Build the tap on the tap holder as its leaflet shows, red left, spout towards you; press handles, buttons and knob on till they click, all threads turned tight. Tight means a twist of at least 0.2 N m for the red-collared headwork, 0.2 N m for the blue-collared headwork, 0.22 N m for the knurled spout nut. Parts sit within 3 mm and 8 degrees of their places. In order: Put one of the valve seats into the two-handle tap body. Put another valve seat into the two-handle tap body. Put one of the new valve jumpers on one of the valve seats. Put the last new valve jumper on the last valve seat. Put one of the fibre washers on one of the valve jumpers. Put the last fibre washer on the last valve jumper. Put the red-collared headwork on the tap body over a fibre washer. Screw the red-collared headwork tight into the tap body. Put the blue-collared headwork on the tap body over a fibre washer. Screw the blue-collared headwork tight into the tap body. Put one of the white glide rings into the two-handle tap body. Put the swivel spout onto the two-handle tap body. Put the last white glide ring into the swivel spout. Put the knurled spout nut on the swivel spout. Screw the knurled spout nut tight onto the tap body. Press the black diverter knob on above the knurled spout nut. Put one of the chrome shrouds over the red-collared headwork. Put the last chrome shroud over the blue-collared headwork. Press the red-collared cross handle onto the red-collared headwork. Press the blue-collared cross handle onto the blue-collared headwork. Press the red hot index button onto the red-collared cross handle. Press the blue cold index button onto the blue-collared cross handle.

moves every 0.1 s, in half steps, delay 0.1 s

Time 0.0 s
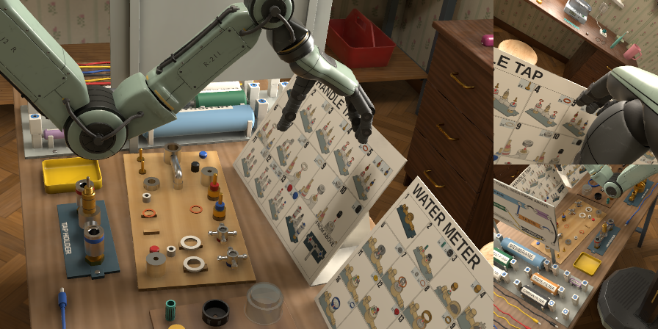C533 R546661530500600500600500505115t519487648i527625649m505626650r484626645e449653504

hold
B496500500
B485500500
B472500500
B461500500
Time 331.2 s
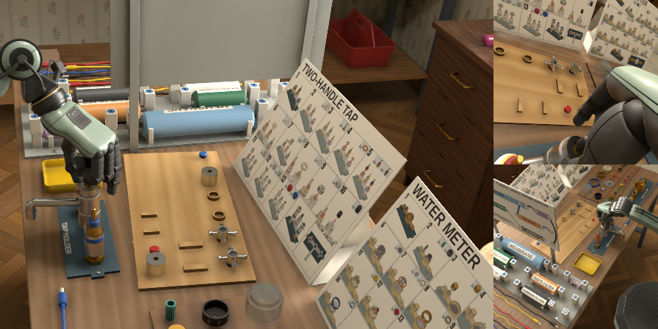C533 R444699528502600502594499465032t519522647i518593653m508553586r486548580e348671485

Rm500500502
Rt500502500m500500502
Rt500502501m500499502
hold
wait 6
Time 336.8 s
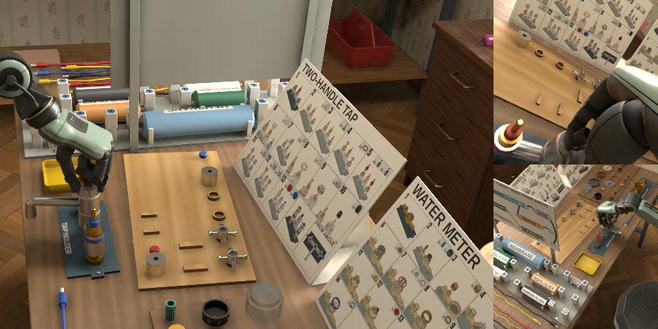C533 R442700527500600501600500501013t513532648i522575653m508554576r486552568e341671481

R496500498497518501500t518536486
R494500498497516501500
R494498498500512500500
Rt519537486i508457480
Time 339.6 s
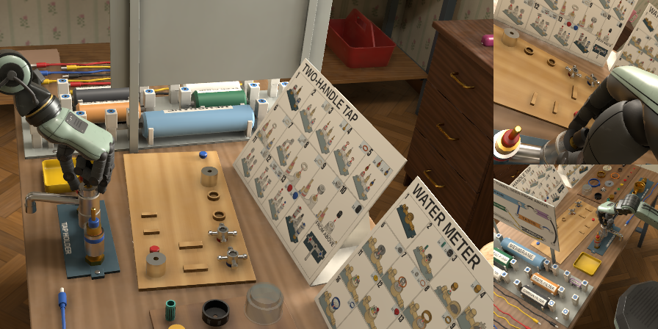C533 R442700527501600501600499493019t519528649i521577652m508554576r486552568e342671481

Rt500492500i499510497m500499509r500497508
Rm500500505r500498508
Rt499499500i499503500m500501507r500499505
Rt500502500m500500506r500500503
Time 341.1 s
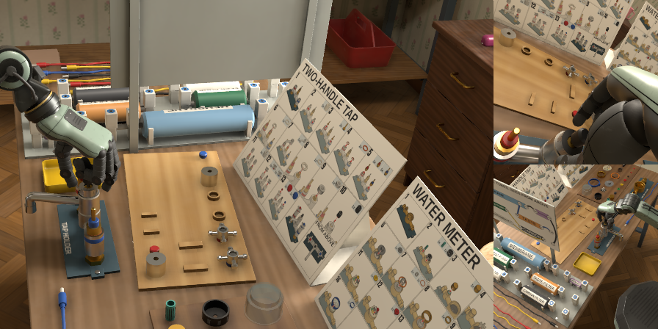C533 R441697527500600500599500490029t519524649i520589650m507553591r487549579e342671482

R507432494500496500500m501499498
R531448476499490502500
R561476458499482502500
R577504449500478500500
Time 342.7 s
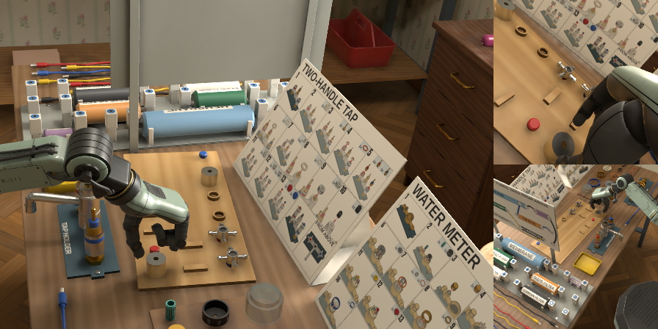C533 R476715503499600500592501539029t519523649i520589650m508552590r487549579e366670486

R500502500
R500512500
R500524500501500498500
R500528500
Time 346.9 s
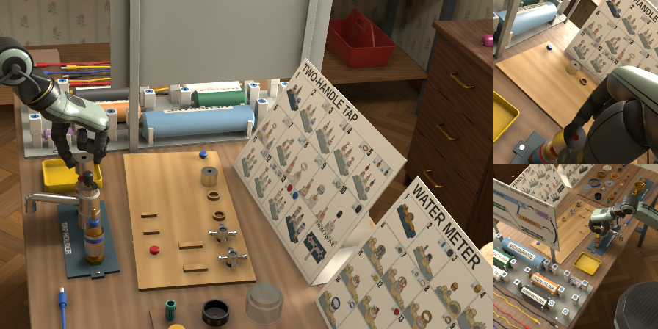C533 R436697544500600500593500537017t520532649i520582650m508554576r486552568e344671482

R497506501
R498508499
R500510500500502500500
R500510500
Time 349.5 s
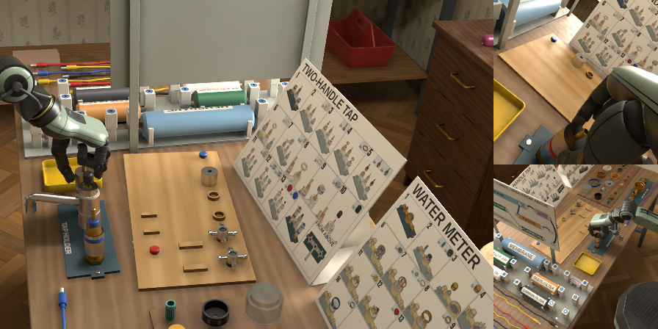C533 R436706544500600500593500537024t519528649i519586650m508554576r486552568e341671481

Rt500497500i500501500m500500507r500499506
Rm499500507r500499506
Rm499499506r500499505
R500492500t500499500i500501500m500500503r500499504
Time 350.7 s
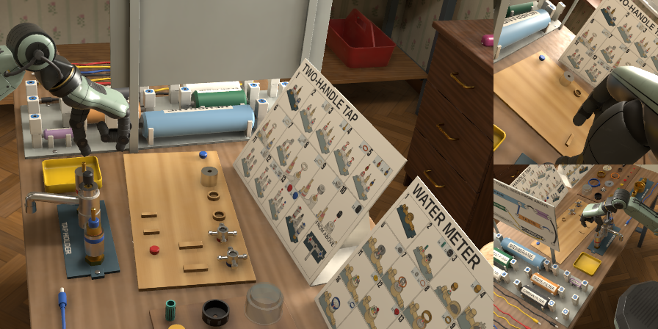C533 R450693552500600500593500537030t519523649i520590650m508552589r487549580e361670494

R585516546
R583522545
R585526546
R585530546501498498500
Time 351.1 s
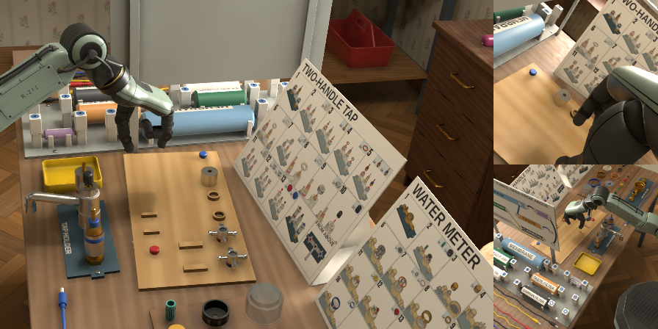C533 R469697562499600500593501538030t519523649i520590650m508552589r487549580e377666504

R583534545
R580538542
R575540539
R564542535
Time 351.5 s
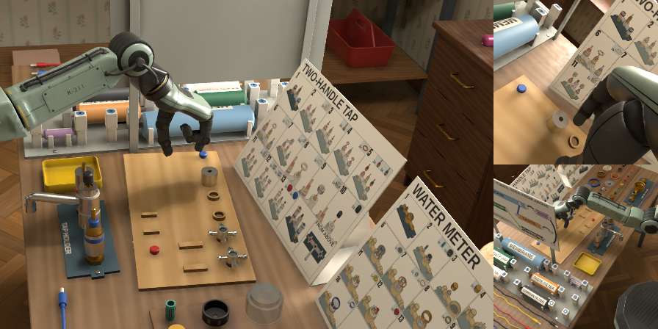C533 R485704571499600499592502539030t519523649i520590650m508552589r487549580e388660510

R550540527
R534536518
R518532509
R506522502
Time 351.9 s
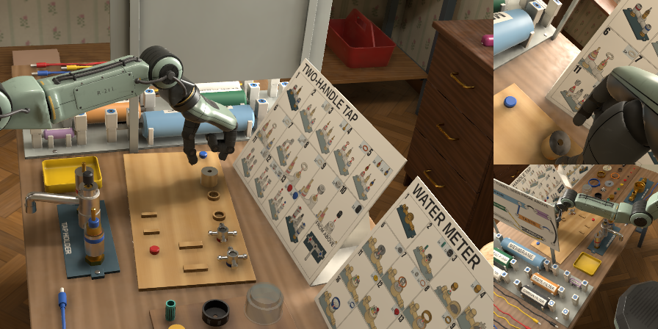C533 R497712577499600500592501539030t519523649i520590650m508552589r487549580e398654516

R500510500
hold
hold
R500514500
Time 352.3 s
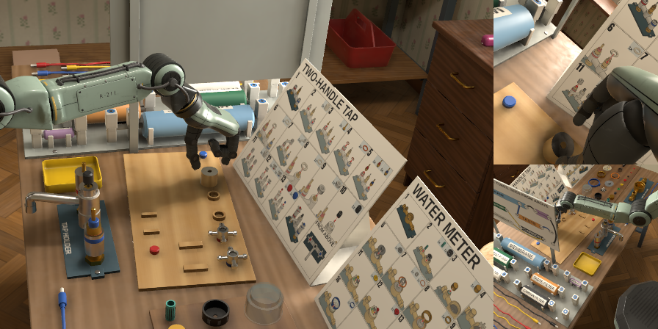C533 R498715578500600500592500538030t519523649i520590650m508552589r487549580e399653517

R500526500
R500528500
R500524500t500502500i500498500
R500518500t500505500i500495500
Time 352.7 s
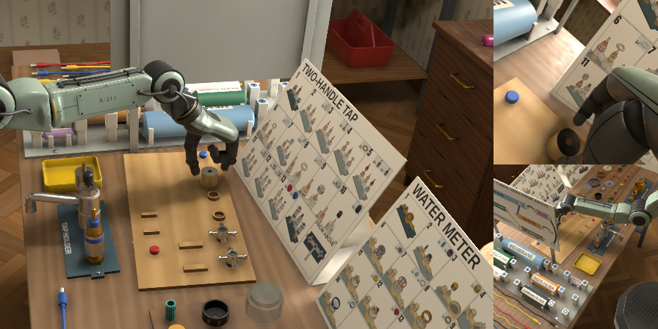C533 R498720578500600500592500538030t519523649i520590650m508552589r487549580e399653517

R500514500t500505500
Rt500505500i500495500
Rt500504500i500495500
Rt500504500i500495500
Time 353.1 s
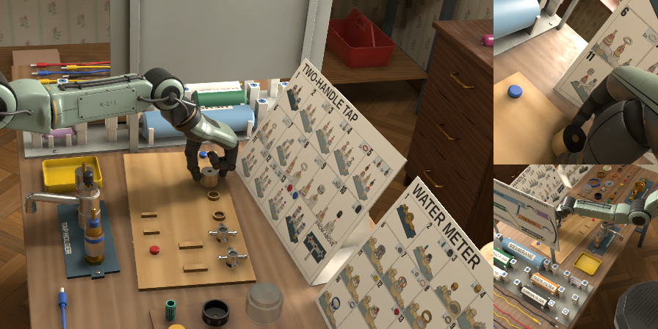C533 R498723578500600500592500538023t519527649i520586650m508552589r487549580e400652517

Rt500504500i500495500
Rt500505500i501494500
Rt501505499i501494499r500500499
Rt501510497i502489497m500500497r500500496
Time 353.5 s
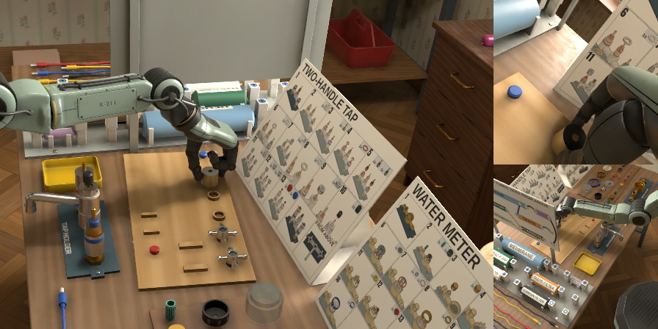C533 R498723578500600500592500538018t519530649i520582651m508552589r487549580e400653517

Rt501515496i502485496m500500496
R500498500r500500496
R500482500t501516496i502485496m500500496r500500497
R497464497m500500496r500500497
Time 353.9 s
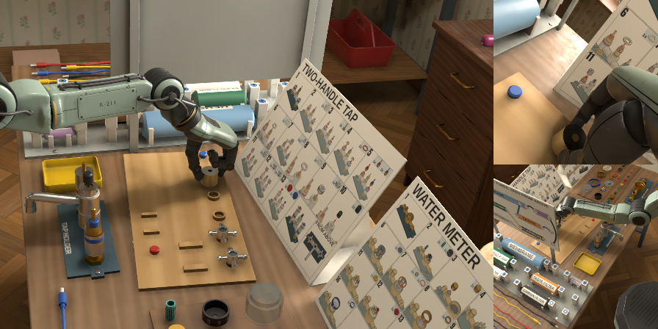C533 R498721578500600500592500538016t519531648i521580650m508553585r487549575e399653517

R491446490r500500497
R485432479m500500496r500501497
R476426464
R465426453m500500496r500501497
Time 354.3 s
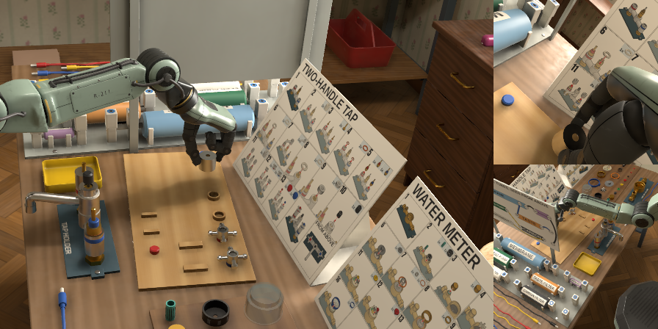C533 R495707573501600500592499538016t519531648i521580650m508553580r487550571e394657513

R457434441
R452440433t502516496m500501497r500501497
R447448429
R446456426
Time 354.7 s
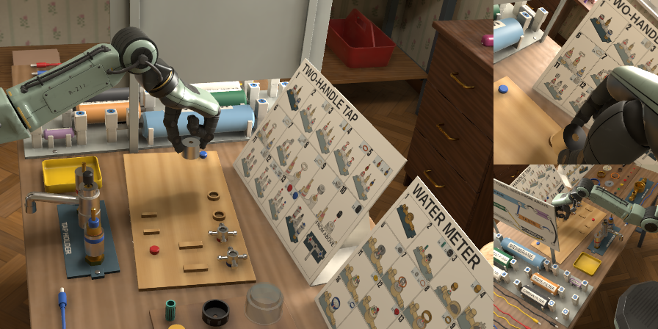C533 R484693559501600501592499538017t519531648i521580650m508553577r487551568e385663505

R443462423
R441466422
R442472420
R441476417497502501500
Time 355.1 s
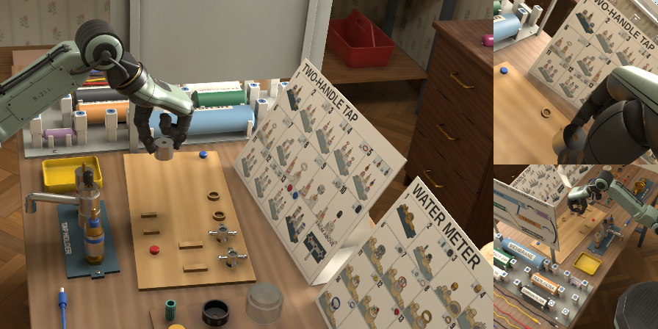C533 R472685542501600501592499538017t519531648i521580650m508554576r487551568e374668496

R438482419
R438488419
R439496417498500504500
R439504417
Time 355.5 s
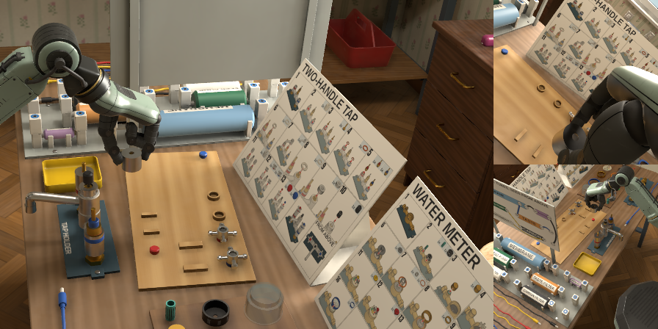C533 R458682523501600500593499538017t519531648i521580650m508554576r487551568e360671489

R443520423
R448534431499502502500
R465548453
R485556479
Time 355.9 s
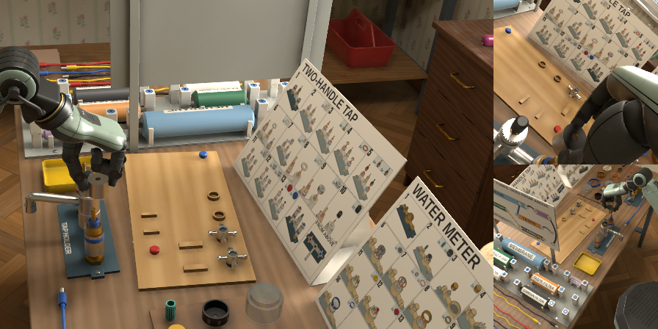C533 R447689509501600501593499537017t519531648i521580650m508554576r487551568e344671486

R496548494
R500534500
R500518500
hold
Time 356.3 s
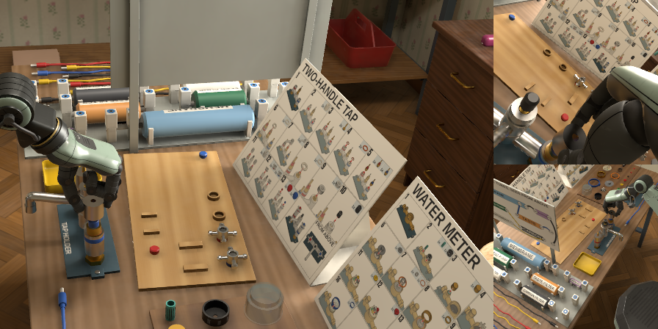C533 R447697508500600500593500537017t519531648i521580650m508554576r487551568e341671486

hold
hold
hold
R500502500
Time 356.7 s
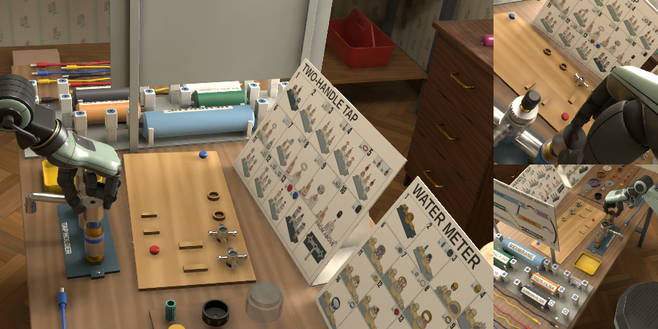C533 R447697508500600500593500537017t519531648i521580650m508554576r487551568e340671485

R500504500t503516496r500501500
R500506500
R500510500
R500512500
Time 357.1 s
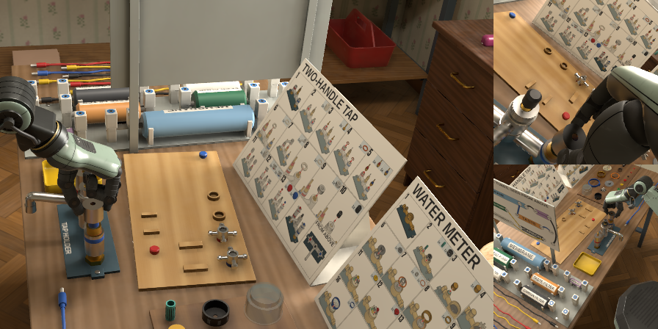C533 R447699508500600500593500537017t521531648i521580650m508554576r486552568e340671485

R500510500
R500510500
R500510500
R500510500
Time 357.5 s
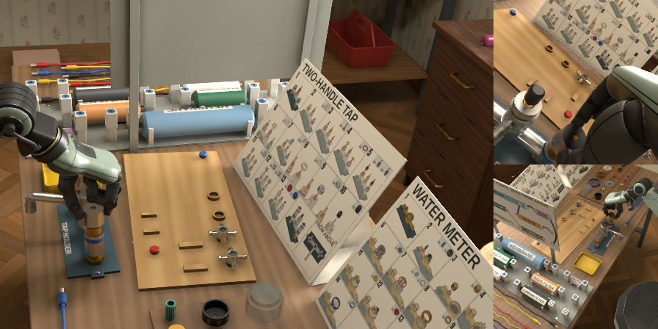C533 R447701508500600500593500537017t521531648i521580650m508554576r486552568e339671485

R500510500
R500512500
R500512500
R500510500
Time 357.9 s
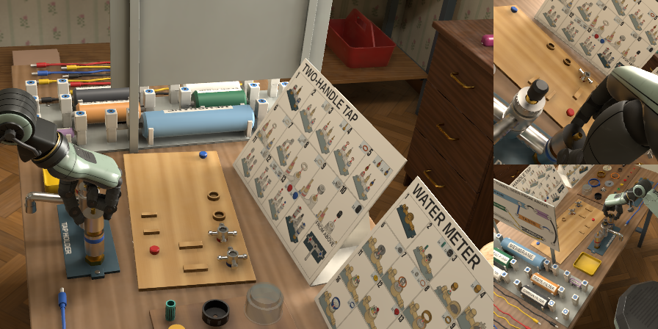C533 R447704508500600500593500537017t521531648i521580650m508554576r486552568e338671485

R500508500
R500508500
R500508500
hold
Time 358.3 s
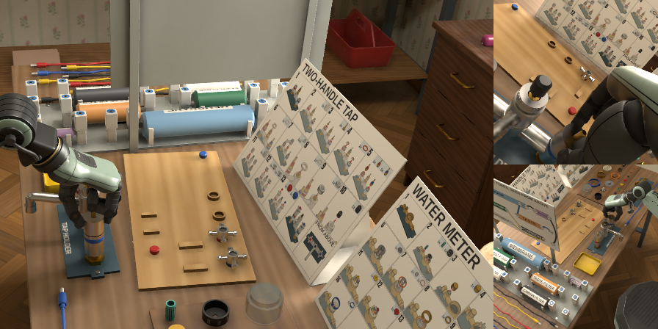C533 R447706508500600500593500537017t521531648i521580650m508554576r486552568e338671485

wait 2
Rt501515497
R500502500t501507499i501493499
Rt500500499i500501500
Rt500499500
hold
Rt500499500i500501500
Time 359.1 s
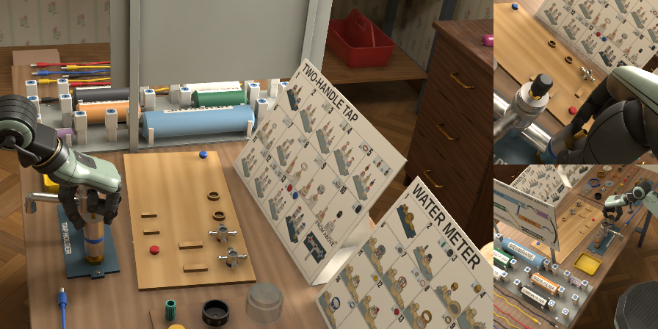C533 R447706508500600500593500537019t520530648i520582650m508554576r486552568e338671485

Rt500499500
Rt500495500i499506500m500500501r500499501
Rt499494500m500499506r500498506
Rt499496500m500498509
Rm500498509r500499506
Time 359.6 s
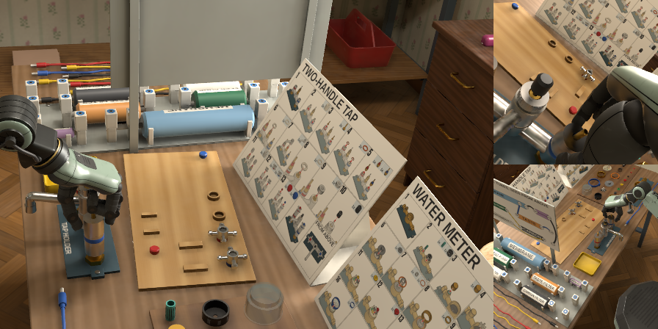C533 R447706508500600500593500537026t520525649i520587650m508553578r487551569e337671485

Rm500500507r500499506
Rm500500503r500499506
R500490500m500501502
R500474500m500501502
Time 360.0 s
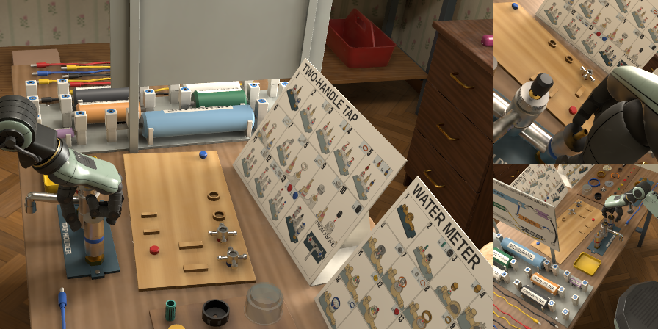C533 R447706508500600500593500537028t520524648i519589650m508552588r487549578e338671485

R500456500500498500500
R500442500500494500500i500499500
R492444503499486502500
R478456511499474502500t500505499i500494499m500500499r500500499
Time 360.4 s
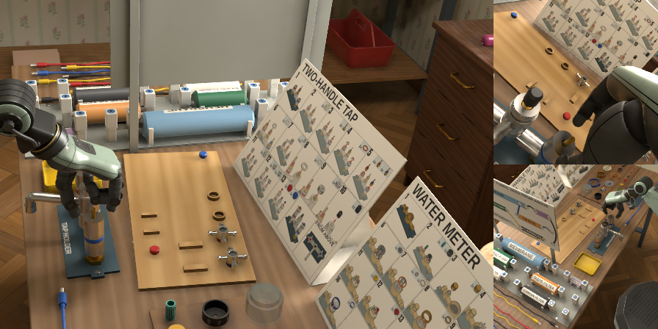C533 R447697508501600500592499539028t520524648i520589650m508553589r487549579e340671486

R471470514500468500500t500501500i500498500m500500501r500499500
R465482516500466500500t500504500i500496500
R465492518501464503500i500497500m499500500
R465500518501466503500t500509499i501490498m500500497r500501497
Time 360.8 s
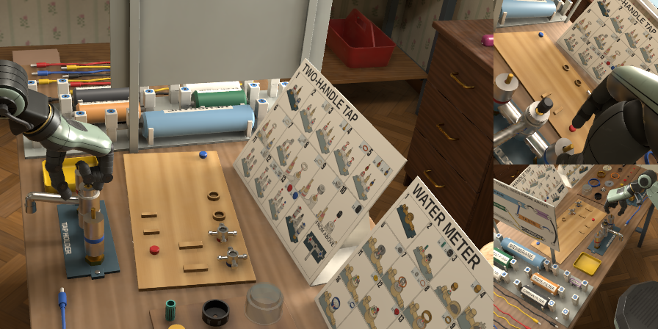C533 R440689511501600500579500561023t520527648i520585650m508552590r487548579e342671486

R467502517500466500500t500501500i500499500m499500500r500501500
R467504517500466500500t500502500i500497500m500500501
R465506516501466503500t500497501i500504501r500500502
R465508516501466503500i500502500
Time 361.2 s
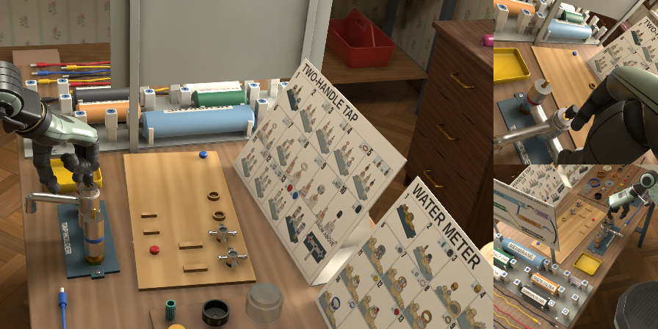C533 R432690515501600500560500580017t520530648i520581650m508552589r487549579e340671486

R467508517502466501500
R466512519501466503500
R465514518499466502500
R465516518500468500500
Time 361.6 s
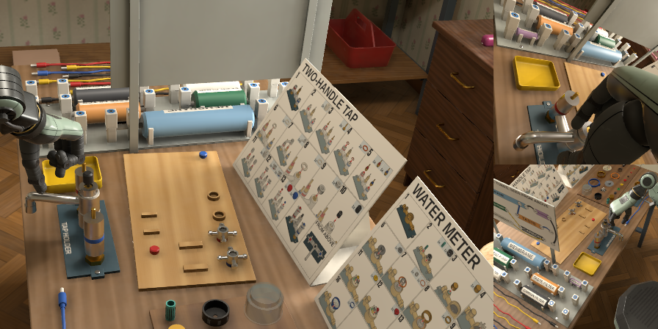C533 R425692519500600500540500592020t519529649i520583650m508552590r487549580e340671486

R470518516502474501500
R479518509501480503500
R490520504499488502500
R497524501
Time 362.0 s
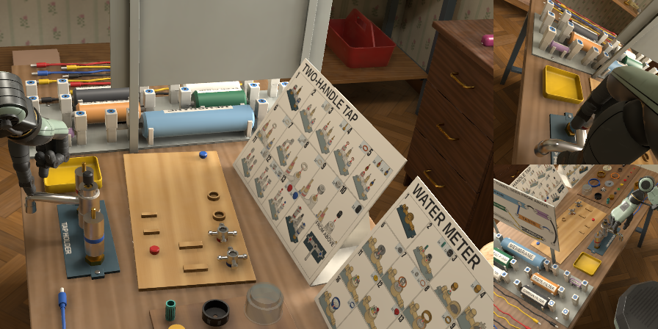C533 R418696522500600500520500598020t519529649i520583650m508552590r487549580e338671485

R500526500
R500526500
R498522499
R500518500
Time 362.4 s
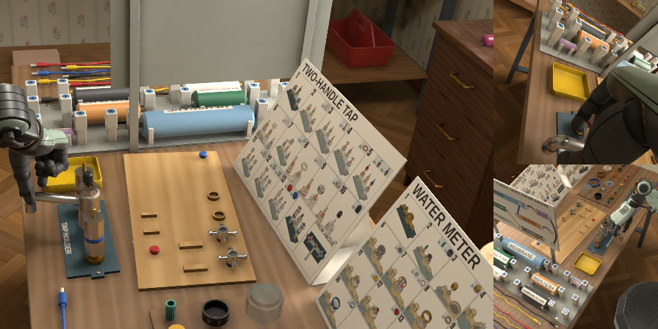C533 R418702522500600500518500598020t519529649i520583650m508552590r487549580e336670485

R500510500
hold
R500500500
hold
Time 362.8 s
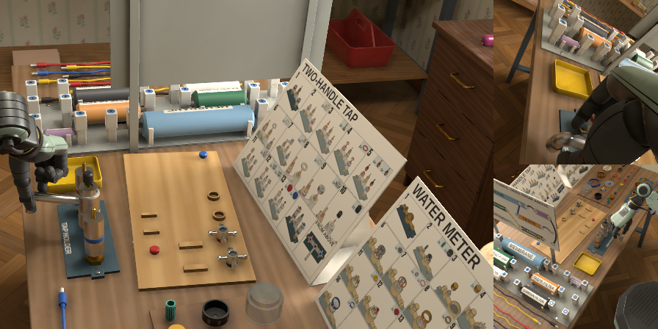C533 R418704522500600500518500598020t519529649i520583650m508552590r487549580e335670485

hold
R501500498
R503500493
R502500490
R502500490
R502500490500498500500
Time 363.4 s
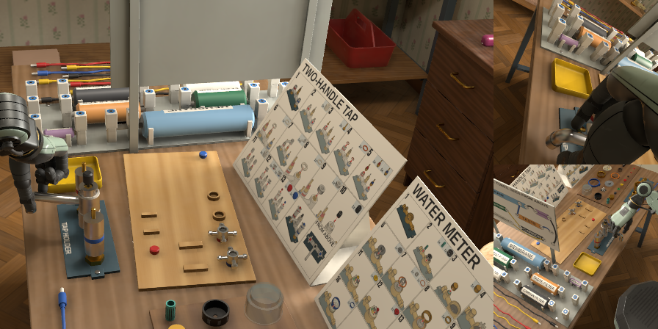C533 R418704520500600500518500598020t519529649i520583650m508552590r487549580e336670486

R504500491
R504500491i499500500
R504500491
R504500491i499497500
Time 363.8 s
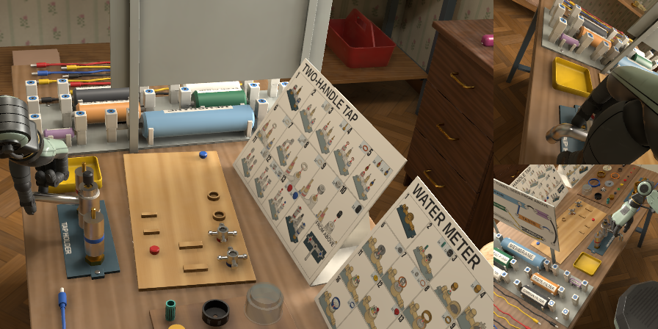C533 R419704519500600500517500599022t519529649i520587650m508552590r487549580e336670486

R504500491
R503502493i500494500
Ri500492499
R502502494i500491499
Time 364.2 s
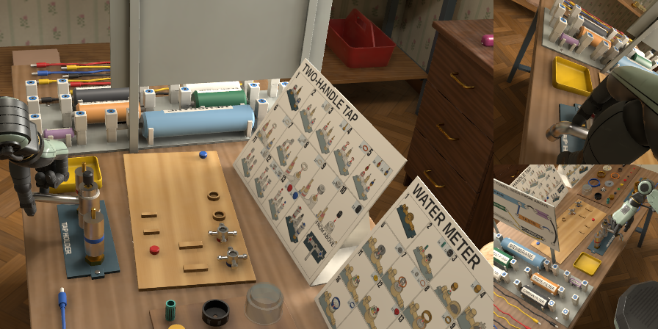C533 R419704518500600500517500599023t519529649i520589651m508552590r487549580e337670486

Ri500490498
Ri500489498
R502502494i501488498
R504502491i501488498
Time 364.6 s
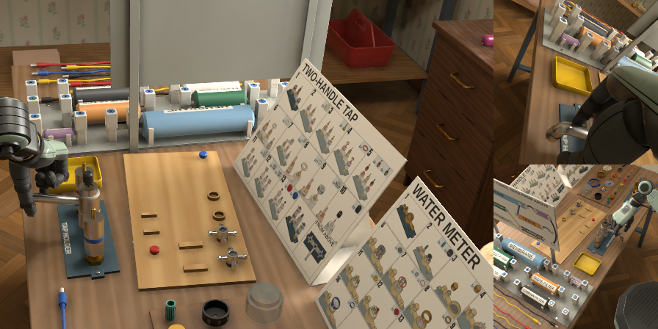C533 R419704518500600500517500599023t519529649i519588651m508552589r487549580e337670486

R507500488i501488498
R507500488i501487498
R501500498500500500500i501486497
R500500500500502500500i500485497
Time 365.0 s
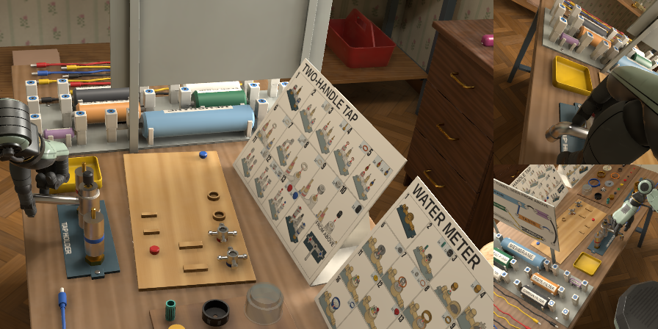C533 R419704517500600501516500599023t519529649i520588651m508552589r487549580e337671486

Ri501485497
hold
Ri501486497
hold
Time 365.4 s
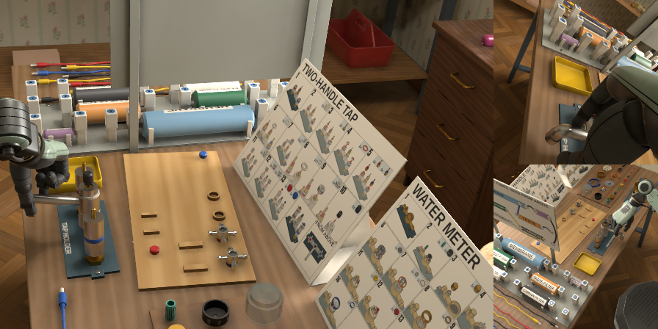C533 R419704517500600501517499599021t519528649i520584650m508552589r487549580e337671486

Ri501487497
R500502494498502499500
R501502492
R502500490
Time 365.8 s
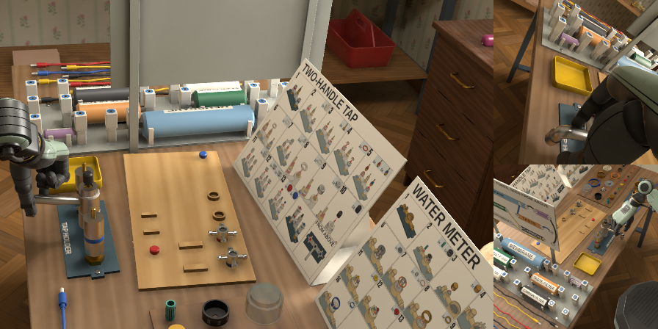C533 R419704517500600500517500598020t519529649i520584650m508552589r487549580e337670486

R505500489
R505502489i501487498
R503500486
hold
